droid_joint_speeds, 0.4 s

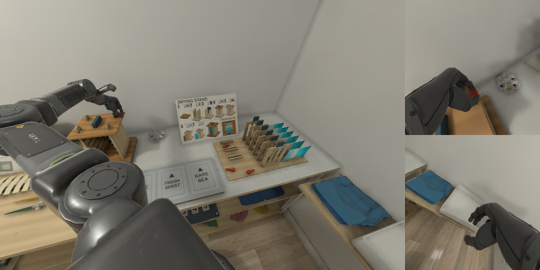R joints 110 66 -112 128 -123 86 -82, 415 -309 266, 0 0 -100, 83 -56 0, 34, tips 14 22 125, 23 71 125, 6 71 126, -10 40 66, -21 39 60. L joints 79 112 -89 59 108 -48 1, 169 846 256, 14 -11 -98, -57 -82 2, 5, tips 15 -33 124, 16 -61 125, 6 -45 63, -10 -43 56, -22 -42 51. Torso joints 396. Base. Head 46 42. Camera 47 62 675, 52 53 -67, 72 -70 0

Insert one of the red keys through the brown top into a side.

[0.00, 0.00, 0.00, 0.00, 0.00, 0.00, 0.00, 0.64, 0.000, 0.000, 0.000, 0.000, 0.000, 0.000, 0.000, 0.000, 0.000, 0.000, 0.000, 0.000, 0.000, 0.000, 0.000, 0.03, 0.01, -0.02, -0.06, 0.04, -0.02, -0.08, 1.00, 0.000, 0.000, 0.000, 0.000, 0.000, 0.000, 0.000, 0.000, 0.000, 0.000, 0.000, 0.000, 0.000, 0.000, 0.000, 0.000, 0.000, 0.000, 0.000, 0.00, 0.00]
